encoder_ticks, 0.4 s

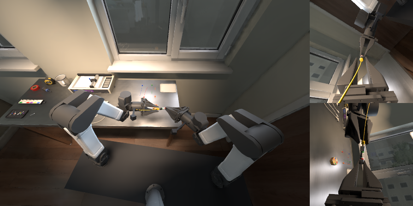R joints 30 17 158 -82 71 110, 359 -18 198, 65 76 -4, 29 -20 94, 12. L joints 16 13 148 -57 29 115, 338 42 217, 21 -97 -11, -60 -4 -80, 24. Camera 26 10 716, 58 8 -81, 14 -99 0
2387,2242,3846,1110,2851,3295,12,2236,2195,3728,1394,2379,3354,24

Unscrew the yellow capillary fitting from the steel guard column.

2382,2203,3839,1192,2837,3295,2,2231,2165,3687,1531,2369,3213,35
